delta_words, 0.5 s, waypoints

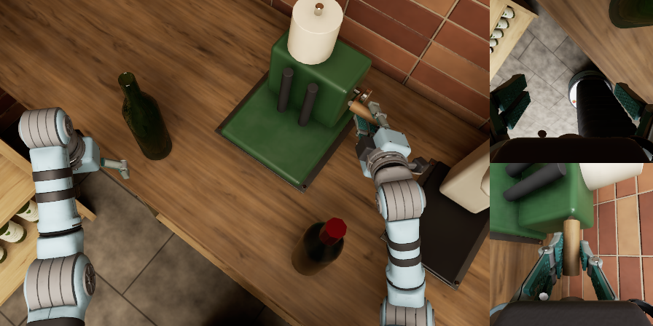R 259 735 404, 2 43 90, 30 -86 41, 23. L -306 813 295, 0 100 0, 99 0 13, 120. Camera 1820, 1 93 38, 100 -1 0

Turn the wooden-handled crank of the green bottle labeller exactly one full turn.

R right 44 up 37 away 60 tipaway 1 close 3 L down 1 away 1 tipaway 0
